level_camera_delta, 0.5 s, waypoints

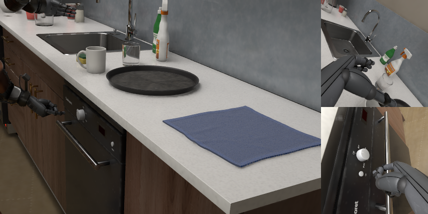R -368 567 1576, 74 7 66, 47 65 -60, 0, tips 23 69 75, 18 80 105, 5 34 53, -8 32 49. L -326 209 1673, 98 17 9, 12 -18 -98, 81, tips 13 10 103, 18 -89 104, 3 -89 105, -11 -90 102. Camera 1361, 2 33 94, 100 -6 0

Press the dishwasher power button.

R532500519500500500500t499501498i500499500m500500500r500500500 L500500500
